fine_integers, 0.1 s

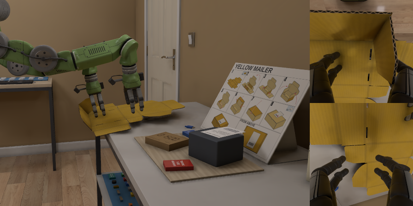R 646 -143 865, 17 23 -96, -2 97 23, 71, tips 18 -45 147, 18 42 146, -18 41 146, -18 -42 147. L 522 89 797, 19 0 -98, 3 100 0, 102, tips 19 59 146, 18 -59 146, -18 -58 147, -18 59 146. Base. Camera 350 -1451 1123, 28 94 -18, 96 -28 0
64592,-14275,86546,-12,29477,3406,7078,1829,-4469,14670,1842,4208,14639,-1842,4109,14634,-1842,-4173,14656,52171,8900,79726,431,29496,-11,10193,1854,5884,14608,1842,-5909,14563,-1842,-5815,14656,-1842,5889,14645,0,0,0

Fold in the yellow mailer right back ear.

66360,-15923,85832,-25,29066,4047,7232,1829,-4415,14673,1842,4442,14627,-1842,4344,14620,-1842,-4373,14656,52096,9003,78424,429,28948,39,8679,1754,5684,14708,1842,-5409,14764,-1842,-5811,14670,-1842,5691,14725,9,-1,-1
